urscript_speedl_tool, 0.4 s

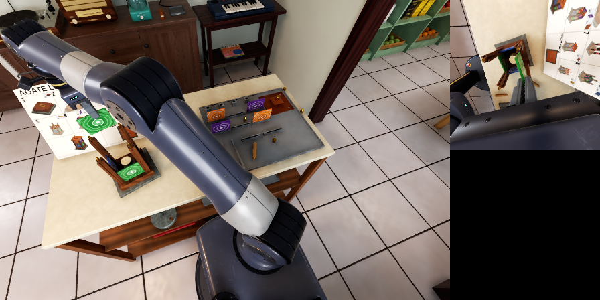R -404 453 431, 4 100 3, -56 0 83, 4. Base. Camera 757, 0 84 55, 100 0 0

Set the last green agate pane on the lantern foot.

speedl(in_tool([0.003, -0.001, 0.041, 0.00, 0.00, 0.02]), a=5)
rq_move(254)
set_base([0.000, 0.000, 0.000])
